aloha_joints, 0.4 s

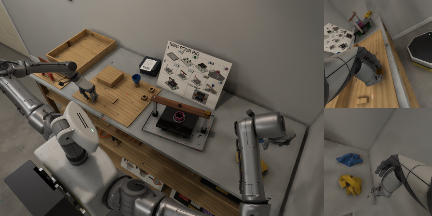R joints 63 96 -31 111 80 -93 58, 567 -519 1203, 1 0 -100, 89 -45 1, 46, tips 14 20 134, 25 82 135, 6 82 135, -11 43 71. L joints 72 112 -91 118 138 -48 -74, 413 487 890, 0 0 -100, -36 93 0, 18, tips 16 -36 133, 26 -70 135, 7 -70 134, -11 -45 63. Torso joints 646. Base. Camera -76 -501 2002, 49 41 -77, 63 -77 0
[1.259, 1.960, -1.596, 2.052, 2.417, -0.842, -1.285, 0.18, 0.016, -0.036, 0.133, 0.026, -0.070, 0.135, 0.007, -0.070, 0.134, -0.011, -0.045, 0.063, 1.092, 1.682, -0.540, 1.931, 1.388, -1.627, 1.005, 0.44, 0.014, 0.020, 0.134, 0.025, 0.082, 0.135, 0.006, 0.082, 0.135, -0.011, 0.043, 0.071, 0.646, 0.000, 0.000, 0.000]

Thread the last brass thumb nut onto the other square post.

[1.285, 1.993, -1.550, 2.062, 2.420, -0.903, -1.241, 0.03, 0.017, -0.047, 0.130, 0.024, -0.064, 0.134, 0.007, -0.064, 0.133, -0.011, -0.045, 0.061, 1.093, 1.680, -0.541, 1.930, 1.387, -1.628, 1.005, 0.44, 0.013, 0.020, 0.134, 0.025, 0.081, 0.136, 0.006, 0.082, 0.135, -0.011, 0.043, 0.071, 0.646, 0.000, 0.000, 0.000]
